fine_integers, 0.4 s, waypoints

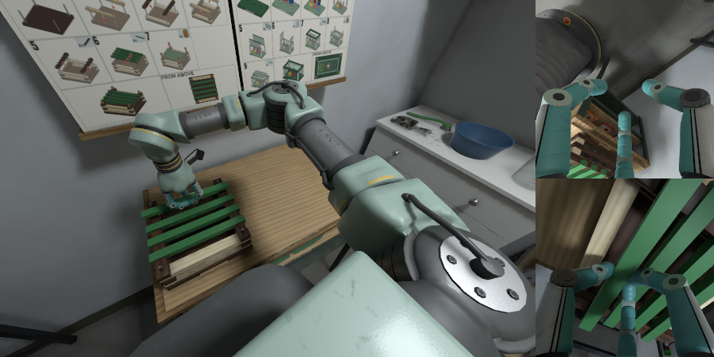R 520 -47 256, 6 -1 -100, -99 10 -7, 14, tips 0 -23 146, 6 10 141, -6 10 141. L 301 403 296, 0 -1 -100, 29 96 -1, 49, tips 0 33 147, 28 -17 146, -28 -16 147. Base. Head -34 46. Camera 92 -42 715, 57 -40 -72, -57 -82 0
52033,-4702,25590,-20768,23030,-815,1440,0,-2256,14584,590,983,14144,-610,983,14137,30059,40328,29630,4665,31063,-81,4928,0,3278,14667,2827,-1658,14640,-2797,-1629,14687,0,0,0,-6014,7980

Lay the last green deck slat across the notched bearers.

52077,-4637,25369,-20748,22997,-816,0,0,-355,13685,-310,-123,13349,291,-123,13342,30052,40253,29667,4670,31065,-57,4916,0,3338,14689,2816,-1684,14695,-2823,-1656,14695,14,1,1,-6001,7971
